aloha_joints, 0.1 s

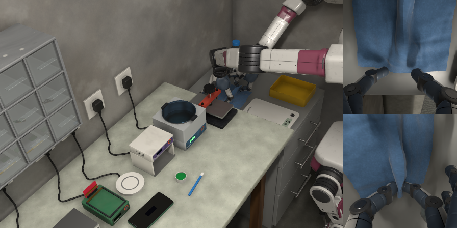R joints 107 0 43 73 -110 -42 98, 687 -31 25, 41 -3 -91, 91 -7 41, 0, tips 0 -11 145, 23 78 145, 0 6 147, -23 78 145. L joints 99 9 60 50 -76 -60 36, 702 110 35, 0 0 -100, -100 6 0, 36, tips 0 28 145, 23 -101 131, 0 -26 147, -23 -101 131. Torso joints 113. Camera -82 1340 1216, 50 -57 -65, -80 -60 -9
[1.736, 0.151, 1.047, 0.869, -1.325, -1.049, 0.631, 0.28, 0.000, 0.028, 0.145, 0.023, -0.101, 0.131, 0.000, -0.026, 0.147, -0.023, -0.101, 0.131, 1.868, 0.006, 0.743, 1.274, -1.926, -0.733, 1.703, 0.00, 0.000, -0.011, 0.145, 0.023, 0.078, 0.145, 0.000, 0.006, 0.147, -0.023, 0.078, 0.145, 0.113]

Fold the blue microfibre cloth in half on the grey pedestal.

[1.731, 0.148, 1.048, 0.861, -1.323, -1.049, 0.609, 0.29, 0.000, 0.028, 0.145, 0.023, -0.103, 0.128, 0.000, -0.026, 0.147, -0.023, -0.103, 0.128, 1.867, 0.005, 0.744, 1.271, -1.924, -0.733, 1.699, 0.00, 0.000, 0.000, 0.141, 0.023, 0.077, 0.145, 0.000, -0.010, 0.139, -0.023, 0.077, 0.145, 0.113]
